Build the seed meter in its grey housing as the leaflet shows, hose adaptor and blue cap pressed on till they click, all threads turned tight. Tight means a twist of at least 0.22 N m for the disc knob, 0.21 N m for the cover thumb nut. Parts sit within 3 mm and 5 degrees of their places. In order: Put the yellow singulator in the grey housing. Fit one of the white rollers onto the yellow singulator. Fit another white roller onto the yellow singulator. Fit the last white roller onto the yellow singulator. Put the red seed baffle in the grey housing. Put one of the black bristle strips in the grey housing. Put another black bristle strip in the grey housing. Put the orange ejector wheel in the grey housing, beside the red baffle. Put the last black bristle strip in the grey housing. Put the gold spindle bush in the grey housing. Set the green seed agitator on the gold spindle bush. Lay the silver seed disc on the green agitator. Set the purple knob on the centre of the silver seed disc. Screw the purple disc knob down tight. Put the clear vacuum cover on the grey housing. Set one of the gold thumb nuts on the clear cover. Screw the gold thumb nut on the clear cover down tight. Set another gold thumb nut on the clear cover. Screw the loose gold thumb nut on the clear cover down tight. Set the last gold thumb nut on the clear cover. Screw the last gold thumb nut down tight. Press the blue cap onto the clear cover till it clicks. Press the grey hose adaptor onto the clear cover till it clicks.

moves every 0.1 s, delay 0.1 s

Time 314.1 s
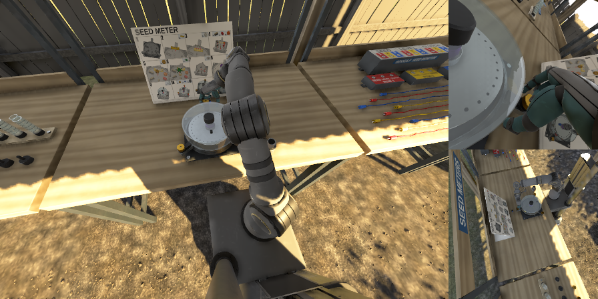C558 R484612381497600500400497509035t513507604i513571606m505537562e511556304 E490558

R515501528i499499500
R518501522501501500500
R518501510i498489500
R509499492i500489500
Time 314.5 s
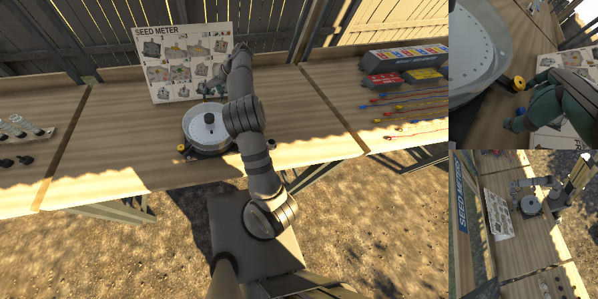C558 R489612389497600500400497508035t513507604i512573605m505537562e512562312 E490558

R498499480i500497500
R490499473i500501500
R486500471i502505501
R481501477i501511501
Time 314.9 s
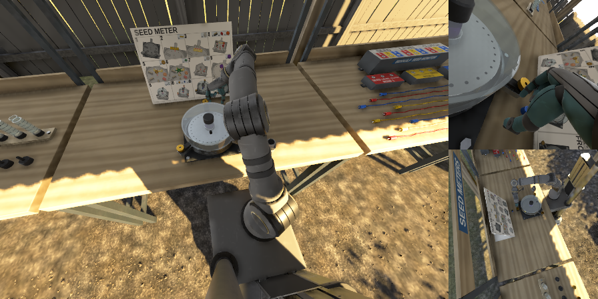C558 R488612382497600501401497510029t513507604i512560604m505537562e511556305 E490558

R481501490i501516501
R491501508i500513499
R503500520i500502500
R511500527i500497500
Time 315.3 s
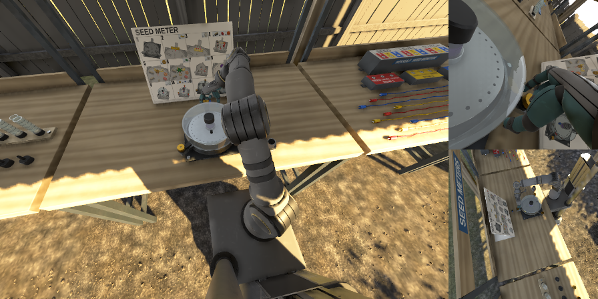C558 R485612381497600501400497509037t513507604i513576605m505537562e511555303 E490558

R514500528
R517500521i498492500
R518500509i498488501e503507508
R509500492i500489500
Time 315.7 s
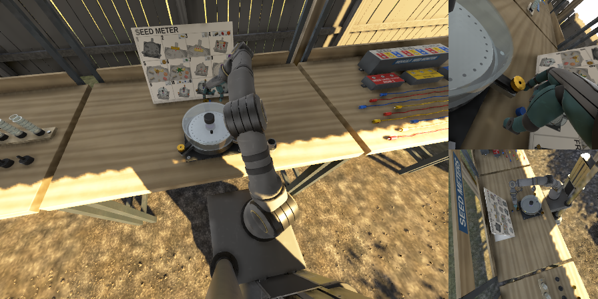C558 R489612389497600500400497509035t513507604i512572605m505537562e513562312 E490558

R498500480i500498500
R490499473i500502500
R486500470
R481501477i501512501
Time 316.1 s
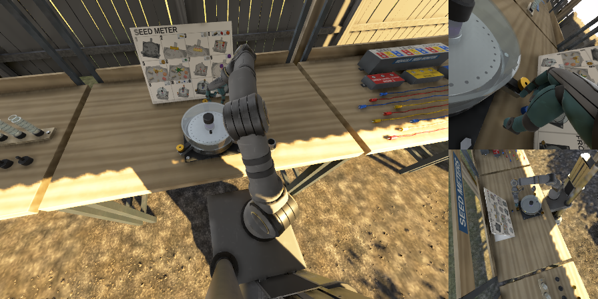C558 R489612383497600501401497510029t513507604i512560605m505537562e511558307 E490558

R481501491i501516500
R492501509i501511500
R503499520i500501500
R511500527i500497500
